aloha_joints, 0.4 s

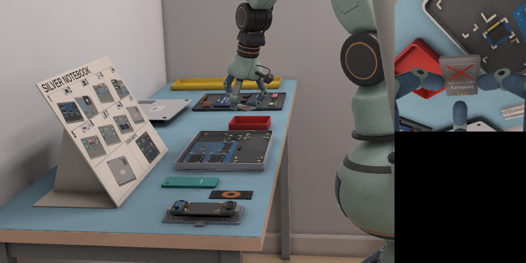R joints 31 9 130 18 19 -75, 339 -215 86, 23 -13 -97, 87 48 14, 37, tips 0 -29 133, 26 16 133, -17 10 129. Torso joints 209. Base. Camera -124 1361 435, 34 -91 -24, -94 -34 -5
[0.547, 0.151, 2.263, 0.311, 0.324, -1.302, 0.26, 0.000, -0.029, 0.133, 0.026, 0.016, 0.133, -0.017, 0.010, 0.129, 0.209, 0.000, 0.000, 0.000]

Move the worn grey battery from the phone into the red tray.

[0.718, 0.226, 2.196, 0.441, 0.349, -1.564, 0.16, 0.000, -0.023, 0.130, 0.019, 0.007, 0.128, -0.017, 0.010, 0.129, 0.209, 0.000, 0.000, 0.000]
